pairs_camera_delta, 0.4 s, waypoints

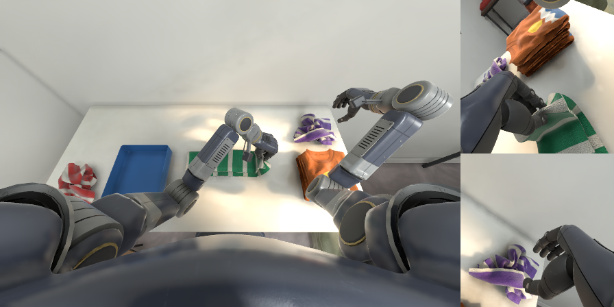R 403 -152 570, 0 33 94, 1 -94 33, 47, tips 15 16 124, 21 77 126, 4 77 125, -12 78 122, -27 80 109. L 137 16 634, -1 47 88, -100 -3 1, 3, tips 15 -33 125, 23 -51 126, 2 -50 126, -13 -47 122, -28 -49 110. Base. Head 0 62. Camera 665, 0 -47 -88

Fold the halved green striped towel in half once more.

R: position x=+0 y=+0 z=+0 grip=-1 thumb thumb_x=+0 thumb_y=-1 thumb_z=+1 index index_x=+1 index_y=+0 index_z=+0 middle middle_x=+0 middle_y=-1 middle_z=+0 ring ring_x=+0 ring_y=+0 ring_z=-1 | L: position x=-49 y=-15 z=-28 rotation rx=-0.1 ry=+3.2 rz=-1.9 grip=-3 thumb thumb_x=+2 thumb_y=-27 thumb_z=-9 index index_x=-3 index_y=+14 index_z=-5 middle middle_x=+2 middle_y=+8 middle_z=-4 ring ring_x=+0 ring_y=+1 ring_z=+0 little little_x=+1 little_y=-1 little_z=+0 | base forward=+0 left=+0 turn_left=+0.0
